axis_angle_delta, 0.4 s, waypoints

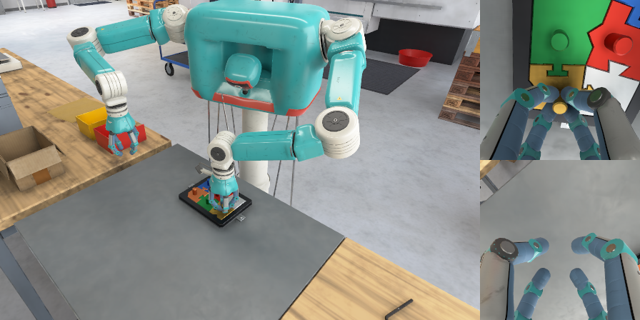R 373 -289 148, 0 -1 -100, 10 99 -1, 35, tips 0 -24 123, 24 0 123, 0 24 123, -24 0 123. L 369 57 33, 0 -2 -100, -79 -61 1, 7, tips 0 11 123, 11 0 123, 0 -10 123, -10 0 123. Base. Camera 976 395 680, -75 -35 -57, -43 90 0

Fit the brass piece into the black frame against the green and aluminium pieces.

right position: 0.0 0.0 0.0; gripper: 3.6; thumb: 0.0 0.0 0.0; index: 0.1 0.0 0.0; middle: 0.0 0.0 0.0; ring: 0.0 0.0 0.0
left position: 0.0 0.0 0.1; gripper: 1.4; thumb: 0.0 0.4 0.0; index: 0.4 0.0 0.0; middle: 0.0 -0.4 0.0; ring: -0.4 0.0 0.0
base: 0.0 0.0 0.0
